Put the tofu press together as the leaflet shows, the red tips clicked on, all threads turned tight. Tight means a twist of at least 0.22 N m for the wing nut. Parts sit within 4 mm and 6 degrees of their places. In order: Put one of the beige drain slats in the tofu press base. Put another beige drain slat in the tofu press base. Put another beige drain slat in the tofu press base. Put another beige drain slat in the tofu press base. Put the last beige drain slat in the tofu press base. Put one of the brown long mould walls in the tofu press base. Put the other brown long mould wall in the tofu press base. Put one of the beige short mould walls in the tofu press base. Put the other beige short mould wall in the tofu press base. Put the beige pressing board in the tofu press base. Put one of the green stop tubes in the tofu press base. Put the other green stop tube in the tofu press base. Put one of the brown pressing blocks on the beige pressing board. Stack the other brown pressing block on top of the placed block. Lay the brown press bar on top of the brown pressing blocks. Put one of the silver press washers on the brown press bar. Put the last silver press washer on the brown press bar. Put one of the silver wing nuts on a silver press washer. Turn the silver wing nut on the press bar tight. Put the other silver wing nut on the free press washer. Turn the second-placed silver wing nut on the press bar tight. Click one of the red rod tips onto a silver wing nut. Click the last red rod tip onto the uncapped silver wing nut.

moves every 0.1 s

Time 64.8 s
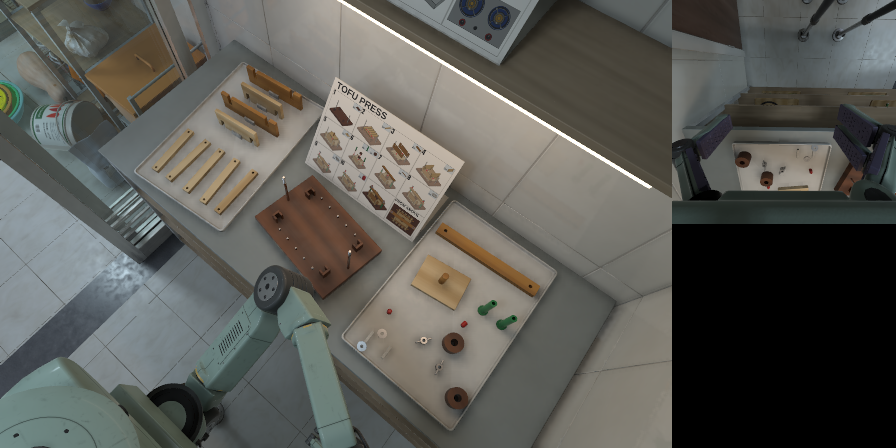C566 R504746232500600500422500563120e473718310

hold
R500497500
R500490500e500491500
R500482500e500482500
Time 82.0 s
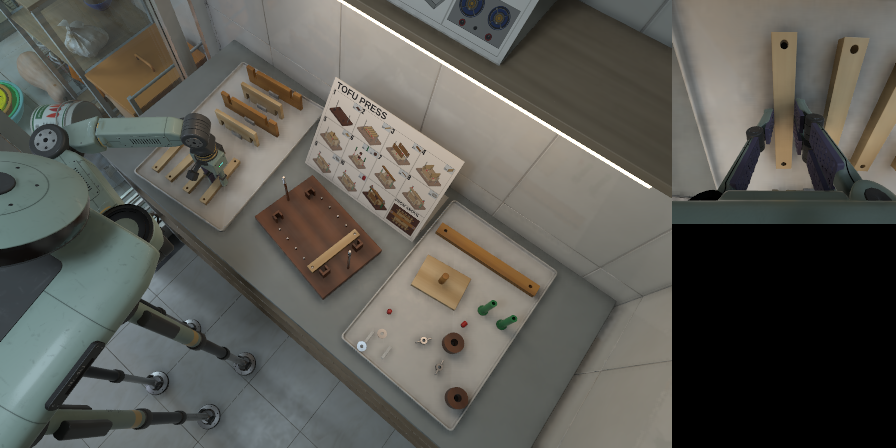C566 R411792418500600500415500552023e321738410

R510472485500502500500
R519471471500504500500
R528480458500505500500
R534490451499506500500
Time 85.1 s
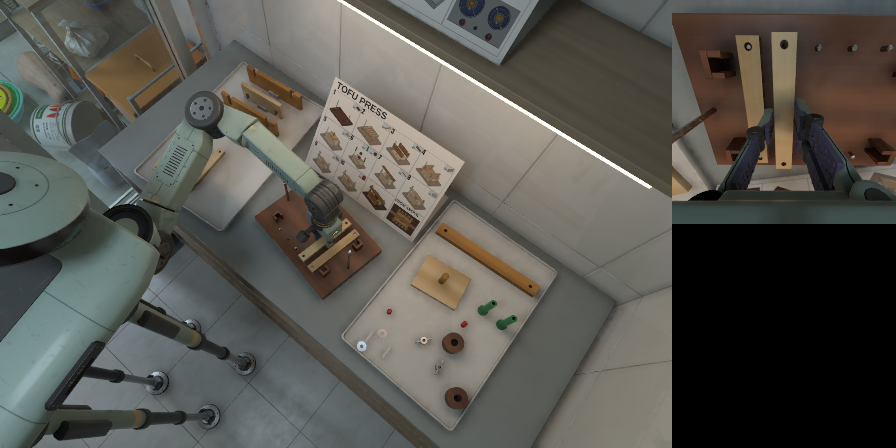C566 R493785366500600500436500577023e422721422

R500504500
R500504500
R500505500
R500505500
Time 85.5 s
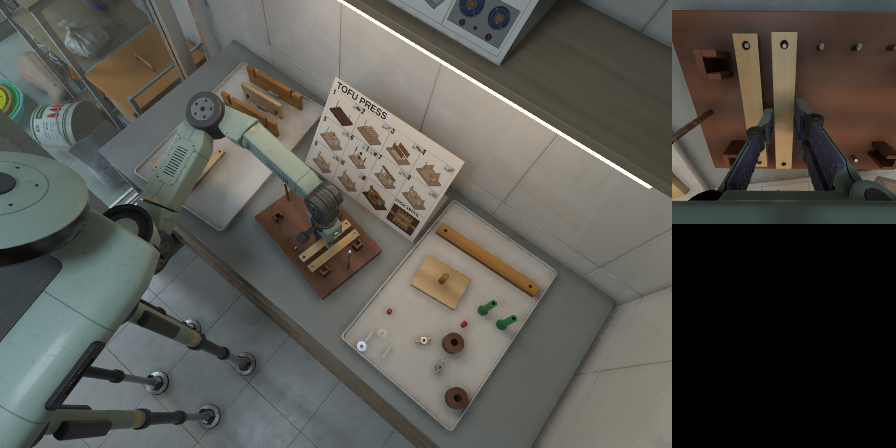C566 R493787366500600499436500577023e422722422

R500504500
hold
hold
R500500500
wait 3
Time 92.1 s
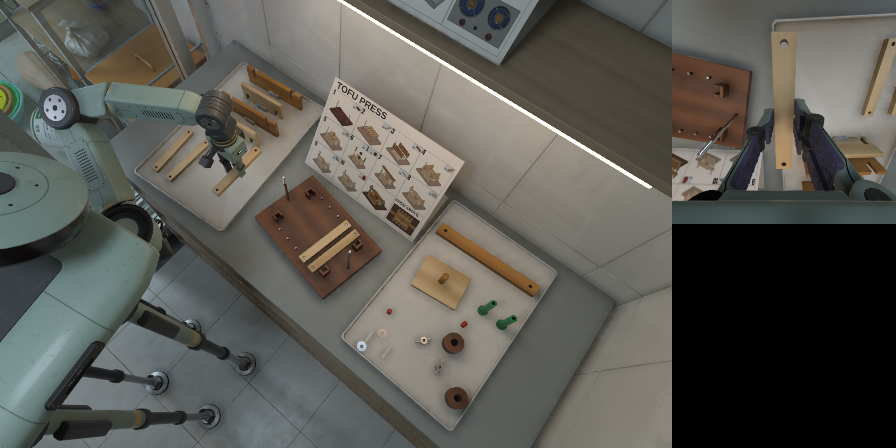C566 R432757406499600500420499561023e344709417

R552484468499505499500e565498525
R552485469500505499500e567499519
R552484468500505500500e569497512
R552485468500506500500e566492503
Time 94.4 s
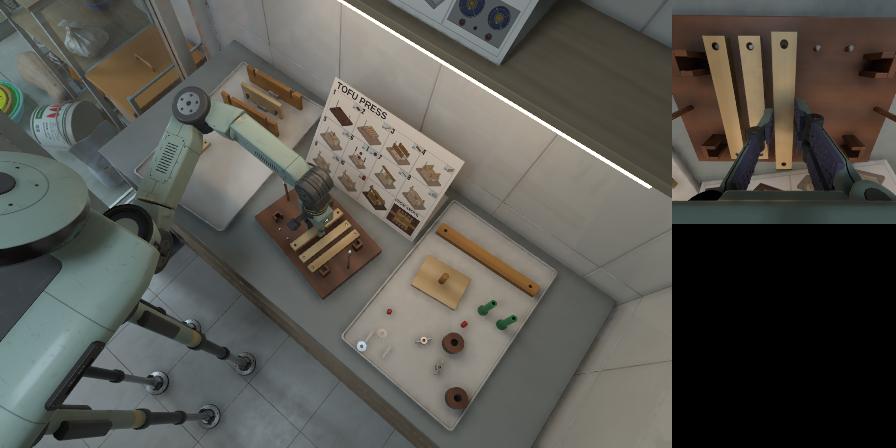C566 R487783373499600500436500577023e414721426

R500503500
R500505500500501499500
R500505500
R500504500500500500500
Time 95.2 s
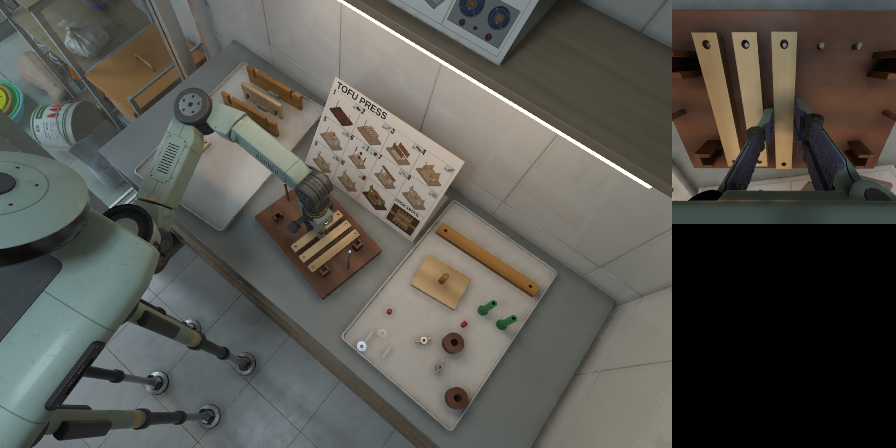C566 R487787373500600500436500577023e414723426

R500505500
R500503500
hold
hold
R500501500500500500510
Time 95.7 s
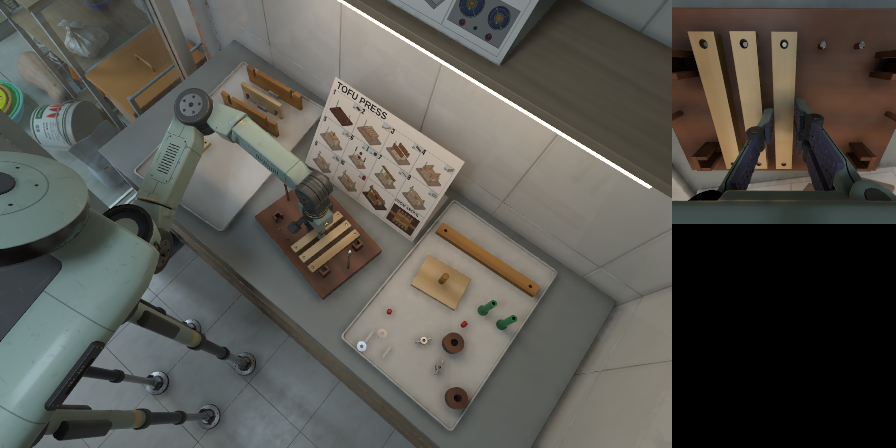C566 R487788373500600500436500577023e414724426

R500501500500500500504
R500496500
R499485500
R490476504500499500513
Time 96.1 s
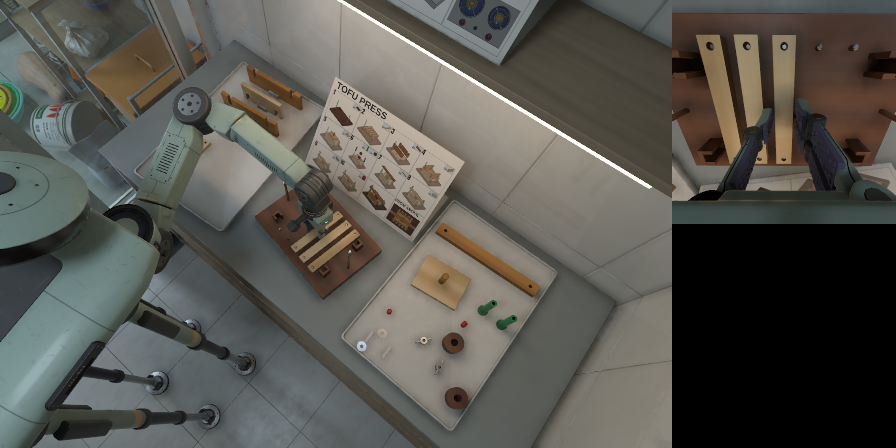C566 R487785373500600500436500577027e414723426

R475472510500498500500
R460479516500498500500
R448492521500497500500
R442502525500496501500
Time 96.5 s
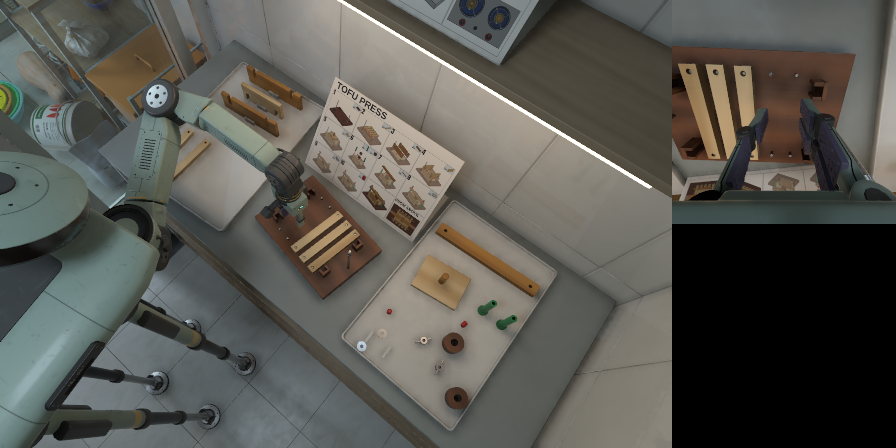C566 R467777381501600500433500574040e396719430

R439505527500496501500
R441505527500496501500
R440504529500496501500
R442504530500496501500e424515486
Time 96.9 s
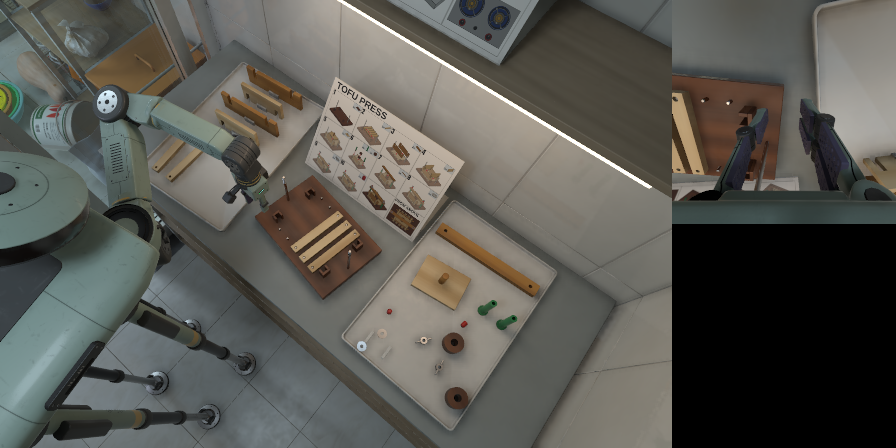C566 R442778393501600500428501570040e363725430

R443505531500497501500e425517479
R443504533500497501500e428520472
R444504536500497501500e432519465
R447505538500497501500e439503457
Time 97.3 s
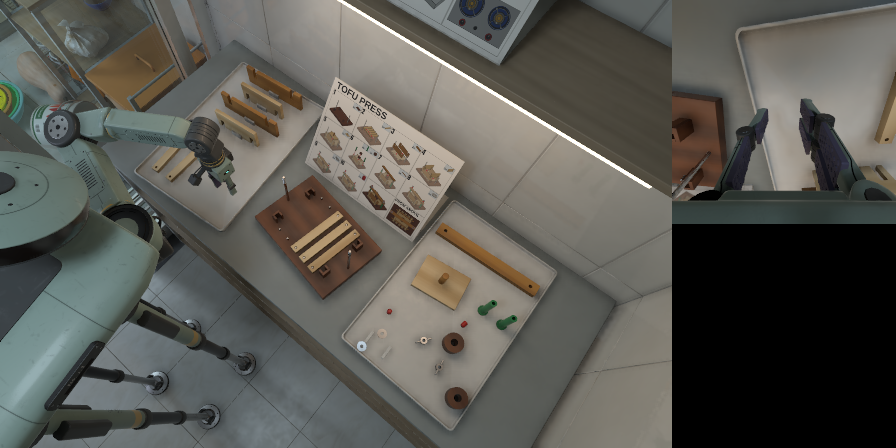C566 R418780407501600499425501566040e332733418

R449504540500497501500e449502457
R449504542501497501500e459511461
R451505544501497501500e468512466
R454504543500497501500e475497468
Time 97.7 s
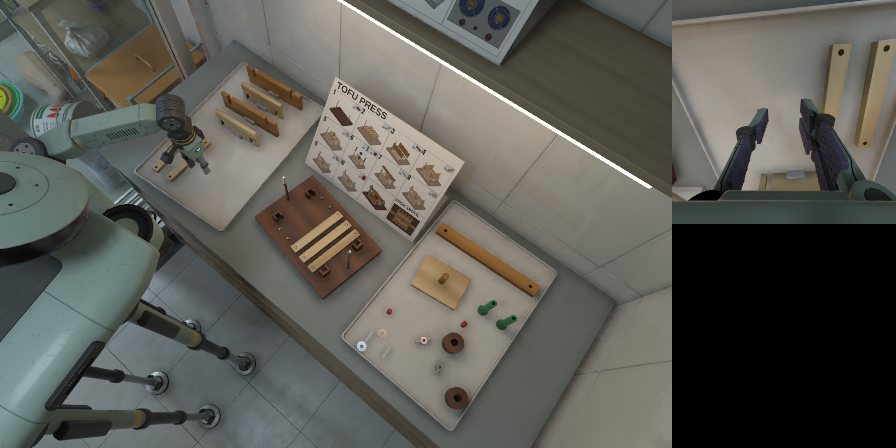C566 R396782425501600499422501563040e312737400

R458503539500497501500e481492473
R467507530e488498482
R482514516e494506492
R492513508e497507497
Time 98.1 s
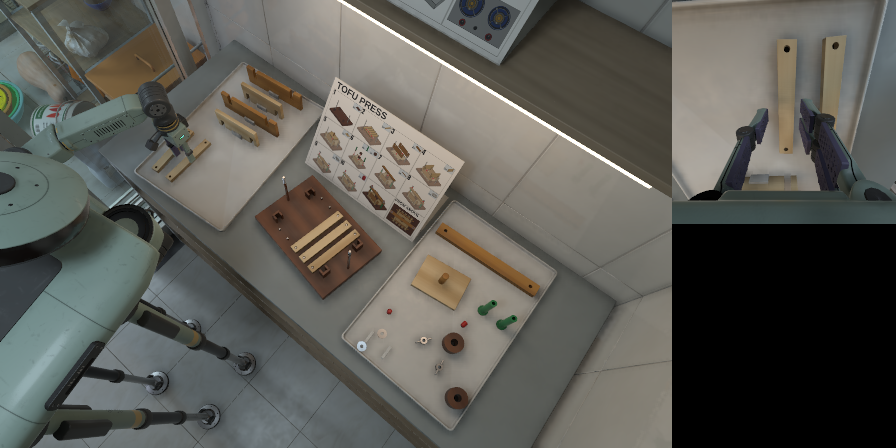C566 R384786436500600499421501561040e306736392

R498507503
hold
hold
hold
hold
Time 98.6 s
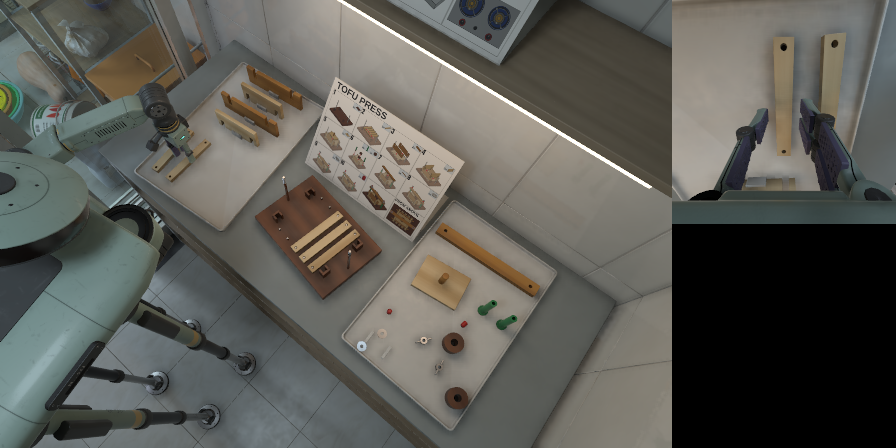C566 R384787436500600500421500561040e306737392

R500507499
R500513499
R500515499
R500513500
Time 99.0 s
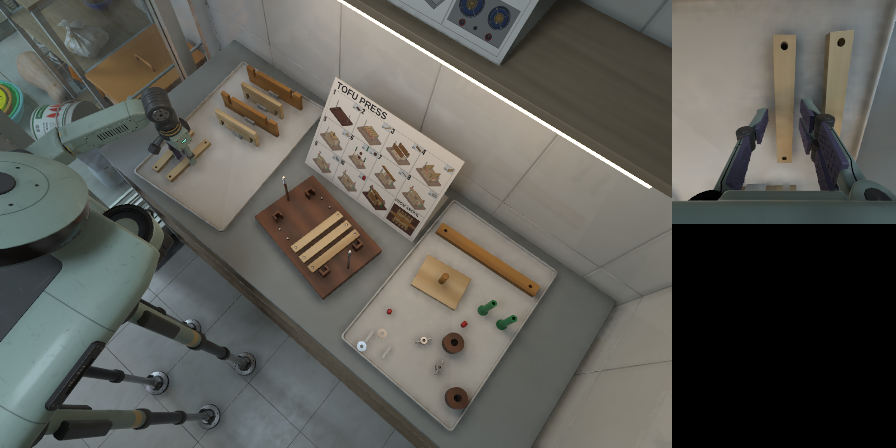C566 R384791436500600500421500561040e306739392

R500508500
hold
hold
R500500500500500500475
hold
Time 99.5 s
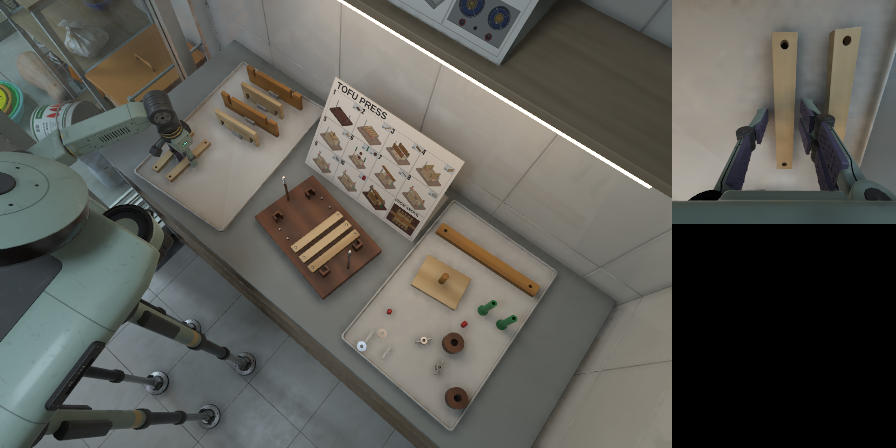C566 R384793436500600500421500561040e306740392

hold
hold
hold
hold
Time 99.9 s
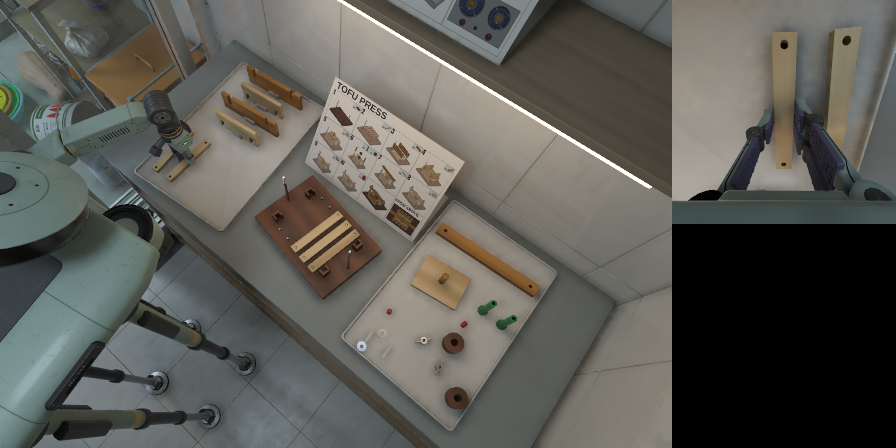C566 R384793436500600500421500561024e306740392

hold
hold
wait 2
R500490500
R502478499
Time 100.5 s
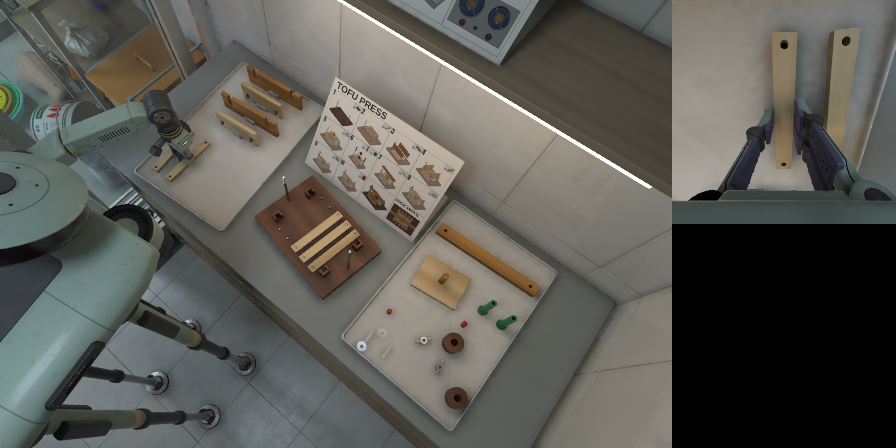C566 R384792436500600500421500561023e306739392

R507466496
R515458491500501500500
R529458483500502500500
R541466476499503500500
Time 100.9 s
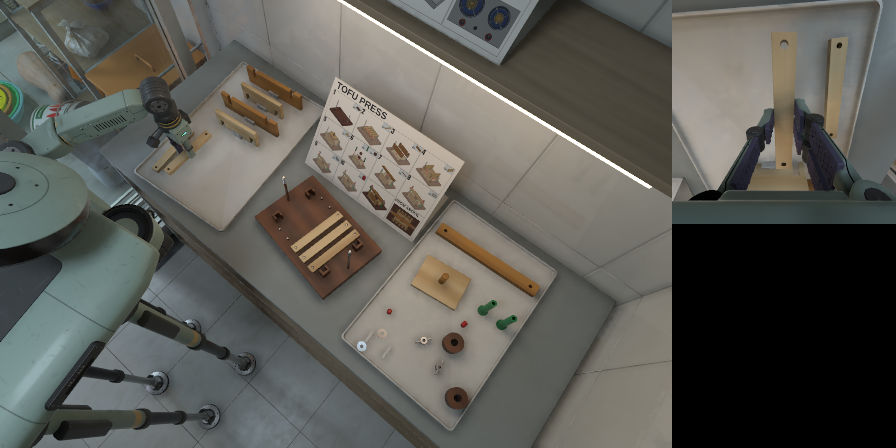C566 R389777433500600500421500562023e310730396

R549474472499503500500
R551479471499503500500e535473529
R553481469500504500500e540471528
R552482469500504500500e543473526
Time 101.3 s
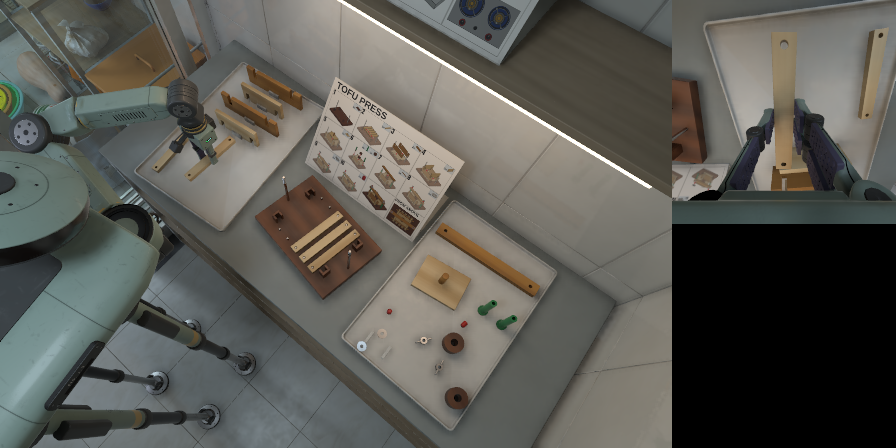C566 R413765420499600500425499566023e325718408

R553481469499503499500e547474524
R553481470499503499500e552484527
R553481469499504499500e558490527
R553481470499504499490e562495525
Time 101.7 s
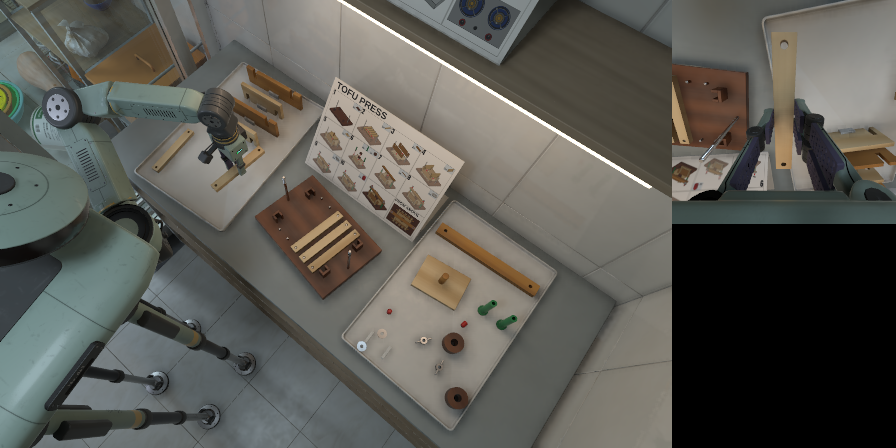C566 R436757406499600500429499570023e348709419

R552481470500503499500e563495519
R553482469500503499500e565491512
R553485469500503500500e568497509
R552492470500503500500e565497503
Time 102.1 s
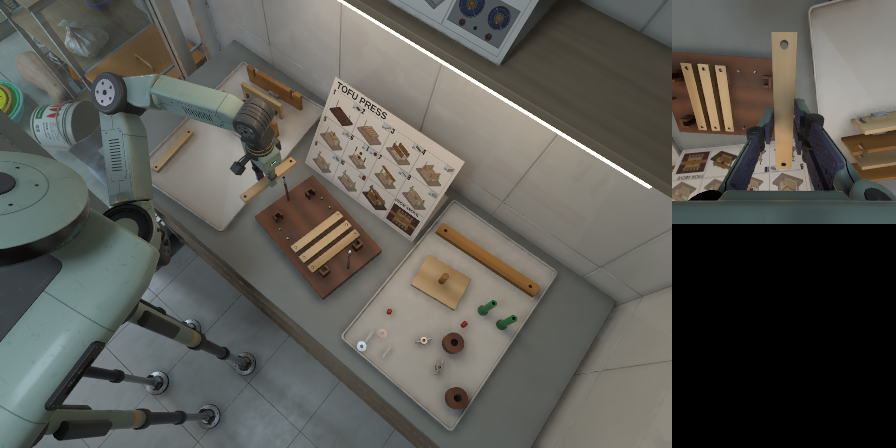C566 R458749393498600499432499573023e377707426

R549508472500503499500e557500499
R545525474500503499500e555517503
R534543481e542530507
R522554488500502499500e525529507
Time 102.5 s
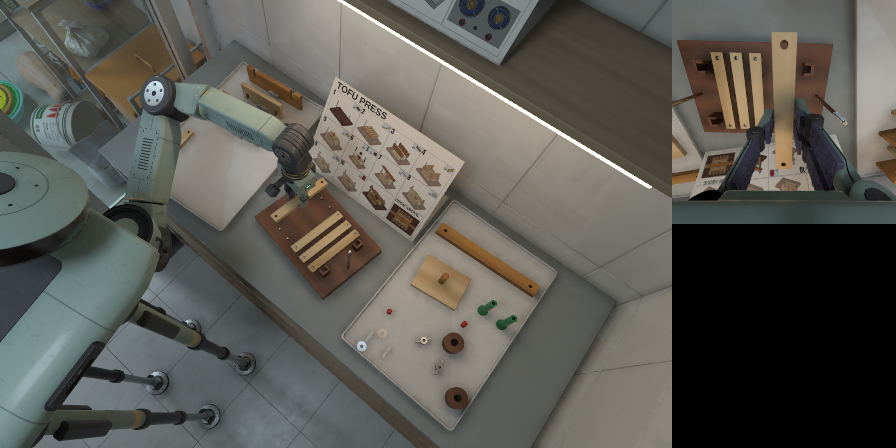C566 R477758383498600500435499576023e401712426

R512556493e512525507
R505550497
R502538499
R500526500
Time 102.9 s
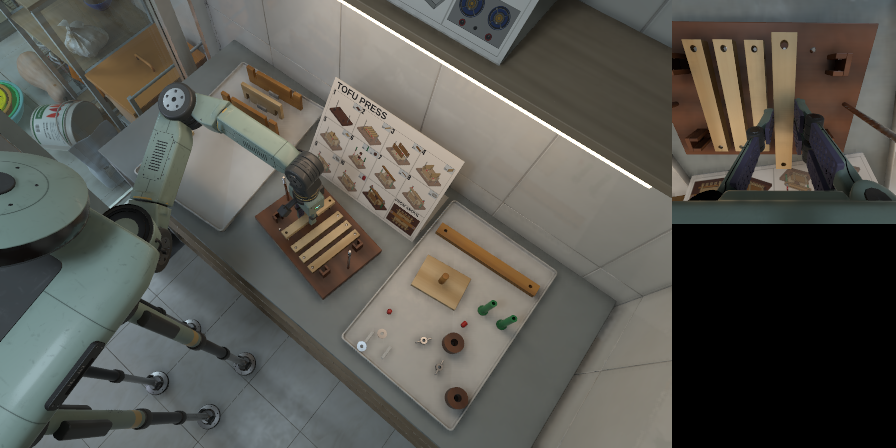C566 R481778380498600500436499577023e405721429

R499512500
hold
R500500500
hold
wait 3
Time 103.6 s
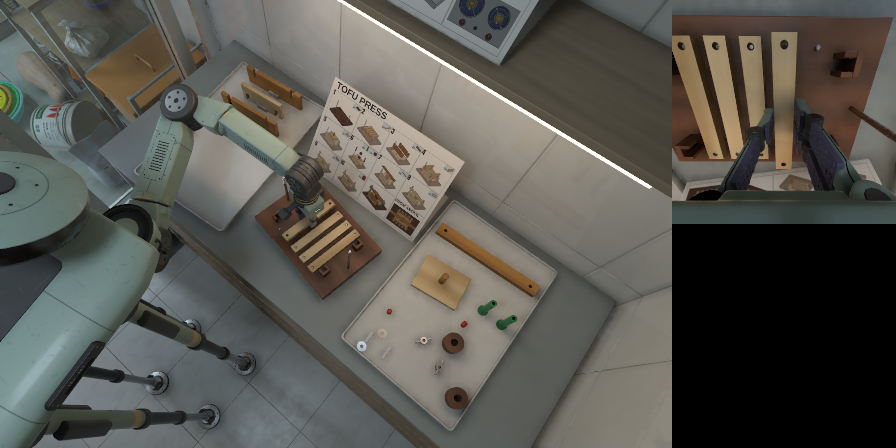C566 R481783380499600500436500577023e405723429

R499501501
R499503501500500499500
R499505500
R500505500
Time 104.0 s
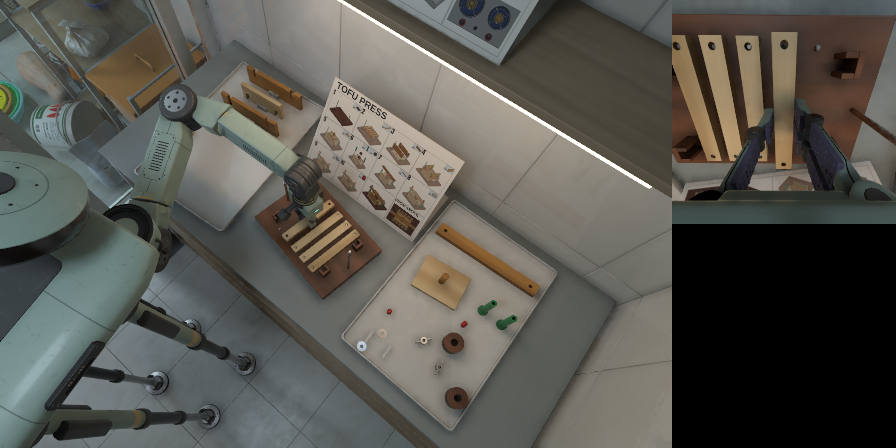C566 R480784381500600500436500577023e404724429

R500505500
R500505500
R500505500
R500505500
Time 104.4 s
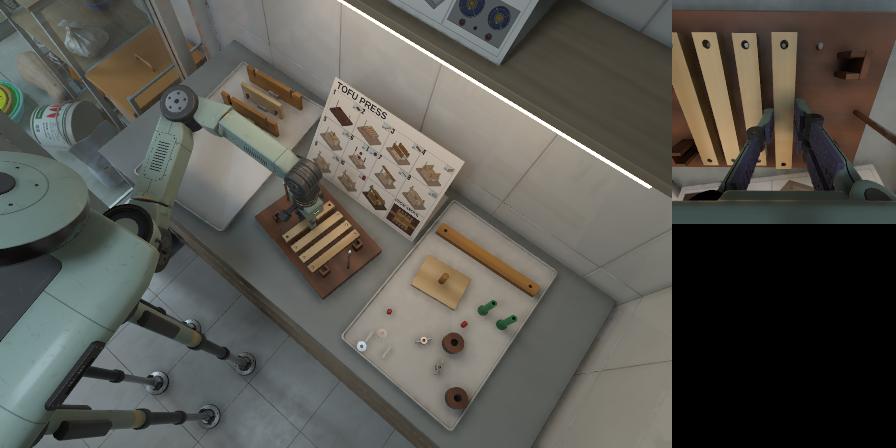C566 R480786381500600500436500577023e405725430

R500504500
R500504500
R500504500
hold
hold
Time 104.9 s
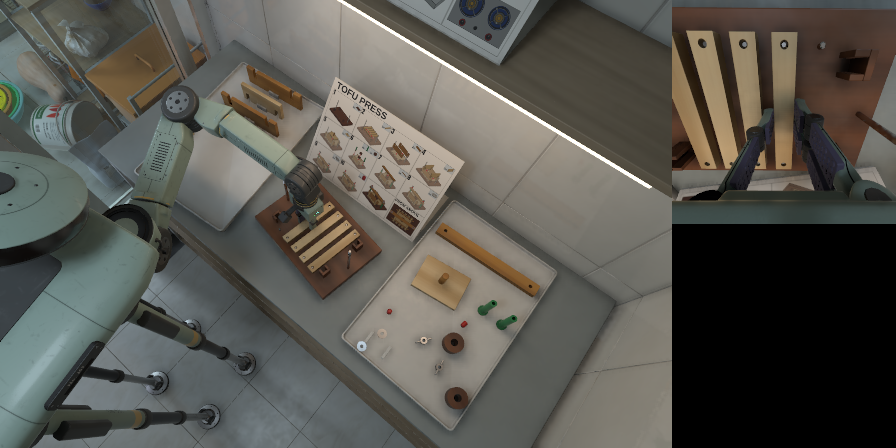C566 R480788381500600500436500577023e405725430

R500500500
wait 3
R500500500500500500510
R500500500500500500504
hold
